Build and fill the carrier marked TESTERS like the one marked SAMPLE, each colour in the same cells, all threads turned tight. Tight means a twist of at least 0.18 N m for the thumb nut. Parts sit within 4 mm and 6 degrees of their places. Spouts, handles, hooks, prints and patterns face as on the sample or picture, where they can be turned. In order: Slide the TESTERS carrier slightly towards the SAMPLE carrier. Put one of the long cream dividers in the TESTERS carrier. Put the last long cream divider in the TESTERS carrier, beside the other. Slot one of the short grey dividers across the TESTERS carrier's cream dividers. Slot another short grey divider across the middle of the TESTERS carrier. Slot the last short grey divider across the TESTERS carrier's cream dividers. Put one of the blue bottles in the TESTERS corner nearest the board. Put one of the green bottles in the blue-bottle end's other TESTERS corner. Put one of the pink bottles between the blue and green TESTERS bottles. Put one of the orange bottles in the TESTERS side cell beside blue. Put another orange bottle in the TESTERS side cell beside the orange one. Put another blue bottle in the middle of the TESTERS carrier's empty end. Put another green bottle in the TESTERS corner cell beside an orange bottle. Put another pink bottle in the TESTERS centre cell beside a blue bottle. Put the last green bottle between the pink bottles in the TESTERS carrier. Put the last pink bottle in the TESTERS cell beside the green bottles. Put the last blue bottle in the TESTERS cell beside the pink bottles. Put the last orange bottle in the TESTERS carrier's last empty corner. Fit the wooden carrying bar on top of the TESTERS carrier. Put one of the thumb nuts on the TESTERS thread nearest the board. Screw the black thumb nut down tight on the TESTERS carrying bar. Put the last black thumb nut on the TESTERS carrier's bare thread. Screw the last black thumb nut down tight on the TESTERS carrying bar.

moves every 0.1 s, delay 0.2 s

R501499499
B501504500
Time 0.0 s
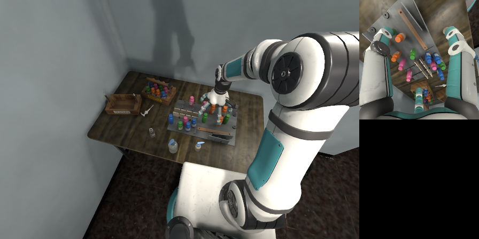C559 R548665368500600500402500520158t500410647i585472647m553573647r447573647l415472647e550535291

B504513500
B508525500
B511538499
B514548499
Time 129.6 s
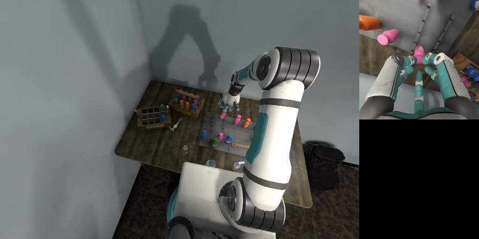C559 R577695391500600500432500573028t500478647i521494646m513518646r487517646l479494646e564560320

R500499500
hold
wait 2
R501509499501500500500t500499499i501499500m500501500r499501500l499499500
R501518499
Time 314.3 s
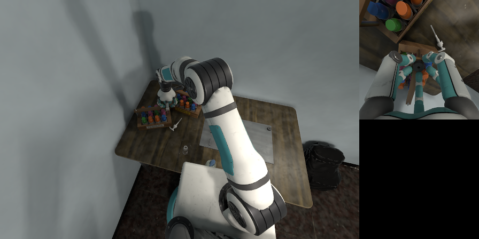C559 R481689393500600500455500411036t500474647i524492647m515521646r485521647l476492647e519567319

R501499499500455500500
R501498499500475500500
hold
R501499499501499501500
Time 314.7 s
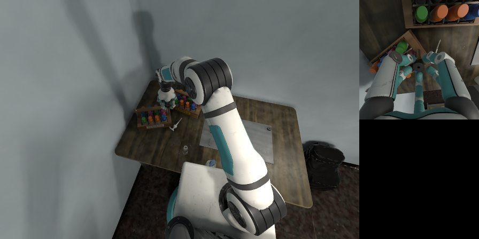C559 R481689393501600500522500403036t500474647i524492647m515521646r485521647l476492647e519567319

hold
hold
Rt500503500i496501500m499498501r502497500l503501500
Rt500505500i494502500m498497501r504495500l505502500
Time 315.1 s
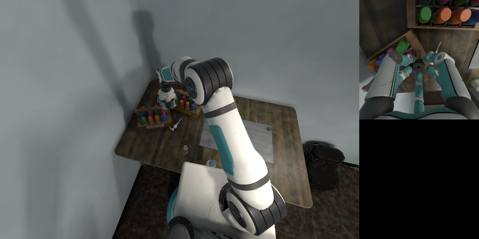C559 R481689394500600501525501403036t500474647i524492647m515521646r485521647l476492647e519567319

Rt500505500i494502499m497496500l505502500
Rt500505500i494502500m497495500r504495500l506502500
Rt500505500i494502500m497495500r504495500l506502500
Rt500503500i499500500m497496500r501499499l501500500
Rt500500499m496495500
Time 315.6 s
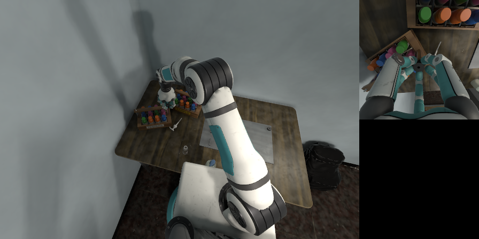C559 R481689393500600501525501403025t500480647i518494648m512517647r488517648l480494647e519567319

Rt500504498i493502497m497497498r504493497l506502497
Rt500509495i486505493m494492494r509487493l514504493
Rt500512495i483506492m492489492r511485492l517505492
Ri485506492
Rl516505492
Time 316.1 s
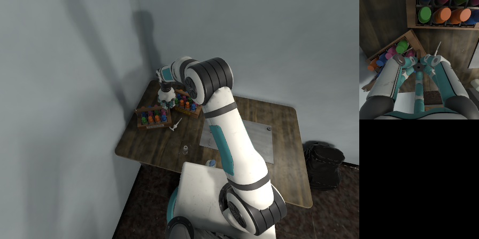C559 R481689393500600500525500403021t500481647i517494647m510514647r489516648l481494647e519567319

R501500499500508500500
R501500499500527500500r509485491
R501500499500543500500t500511494i484506491m492489492r510484490l517504491
R501500499500550500500t500512494i482507490m491487491r511482489l519504490
R501500499500551500500t500513493i481507489m490486490r512481488l520505489
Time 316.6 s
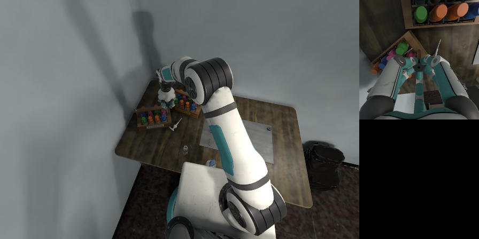C559 R481689394500600500499500400021t500482647i516494648m510514647r489516648l482495647e519567319

R501500499500551500500t500514493i480508488m489485489r512480487l521505488
R501500499500550500500
R501500499500550500500
R501500499500551500500
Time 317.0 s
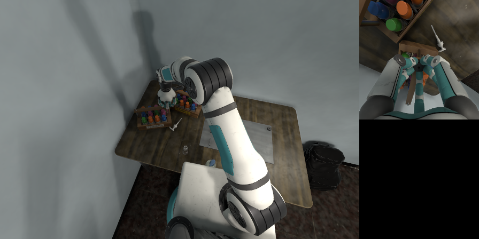C559 R481689394500600500432500427020t500482647i516494647m510514647r489516648l482495647e519567319

R501500499500551500500
R501500499500551500500
R501500499500551500500
R501500500500551500500
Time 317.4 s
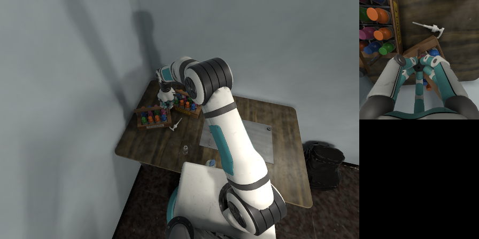C559 R481689393500600500400500492020t500483647i516494647m510514647r489516648l482495647e519567319

R502500500500551500500
R502500499500546500500
R502501499500534500500
R502502499500524500500i481510488r510479487l521503488
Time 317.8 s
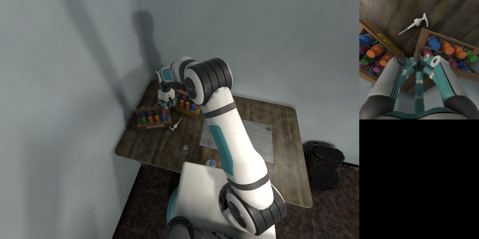C559 R481689394500600500421500562020t500483647i516494648m511514647r490516648l482496647e519567319

R502501499500520500500
R502501499500519500500m486486489l521501488
R502501499500519500500
R502501499500519500500i481512487m485487489r509479487l521500489
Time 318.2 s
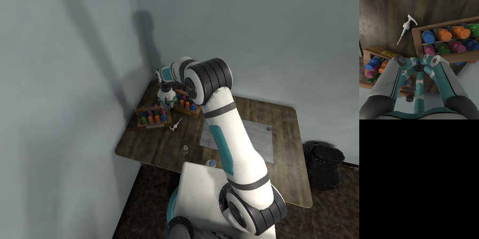C559 R481690394500600500448500586020t500483647i516493648m512513647r490516648l482497647e519567319

R502501499500519500500
R502501499500517500500
R502501499501513500500i481513487r508479488l521498489
R501501499501509500500
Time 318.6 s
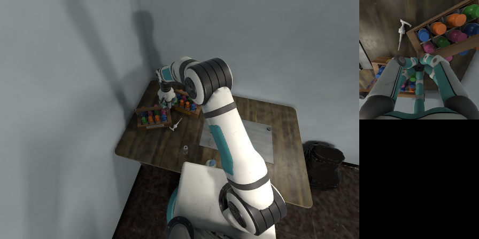C559 R481690394500600500473500596020t500483647i517493648m512513647r491516647l483497647e519567319

R501501499500507500500t500513492i481514487m483488489l521497489
R502501499500507500500
R502501499500507500500
R502501499500507500500
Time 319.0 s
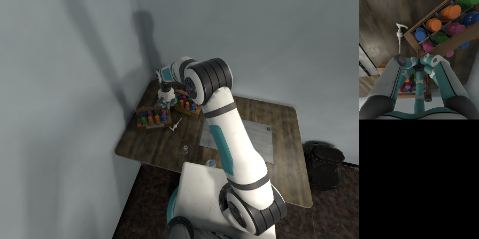C559 R481690394500600500485500599020t500483647i517493648m512513647r491516647l483497647e519567319

R502501499500507500500i481514487m483489489r506479488l522496489
R501501499500507499500
R501501498500507499500i481515487m482490489l522495489
R502501498500507500500
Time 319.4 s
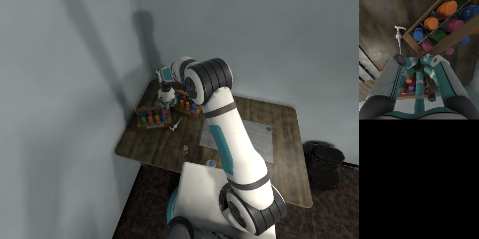C559 R481690394500600500494500600020t500482646i517494648m512513647r491516647l483496647e519567319

R502501499500507500500
R502501499500506500500
R501499498500499500500i479511487m481490489l522494489
hold
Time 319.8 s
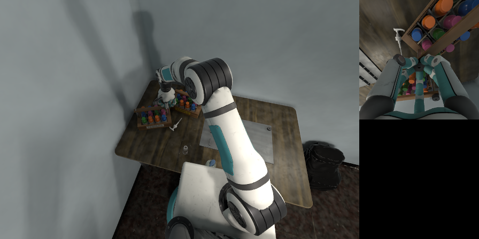C559 R481690394500600500502500600020t500482646i518496648m512513646r491515647l483496647e519567319

Ri479509487m481491489l522494488
R501499498
Rt501514493i479508487r506480489
Rt500510495i485505491m488492493r506487493l516498492
Rt500503499i495502498m496498498r501496498l505499498
Rt500499500i501500500m500501500r500501500l500499500
Rm500501500r499500500l500499500
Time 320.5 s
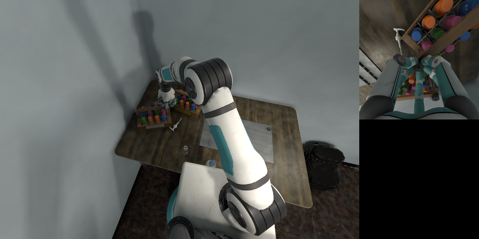C559 R481690393500600500501500600020t500482647i518497648m512513646r490515647l483495647e519567319

R501499499t500499500l500499500
Rt500499499i500500499m499501499r499500499l499498499
Rt500496499i503500499m501503499r498502499l497498499
Rt500493500i507497499m502507500r495506499l493496500
Rt500495500i507496499m502507500r496504499l494497500
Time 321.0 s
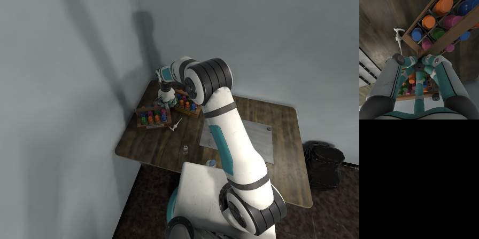C559 R481690393500600500501500600025t500480647i520496648m514514647r489517647l480495647e519567319

Ri503497500m501504501l497498500
Ri500498500m500501500r499500500
hold
hold
